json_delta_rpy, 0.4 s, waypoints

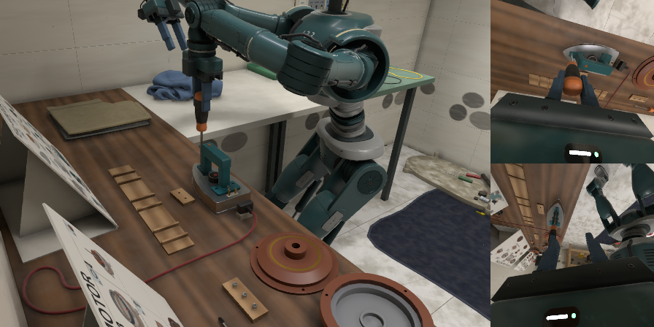R 475 9 316, -33 44 -83, -60 -78 -17, 50. L 423 206 217, 1 0 -100, -44 90 -1, 28. Base. Camera 494 1134 558, -17 -86 -48, -98 17 4

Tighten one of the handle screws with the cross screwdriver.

{"right": {"position": {"x": 0.4, "y": 0.2, "z": -0.4}}, "left": {"position": {"x": 0.3, "y": 2.0, "z": 4.0}, "rotation": {"roll": 0.1, "pitch": 1.0, "yaw": -25.3}, "grip": 0.07}, "base": {"forward": 0.0, "left": 0.2, "turn_left": 0.0}}
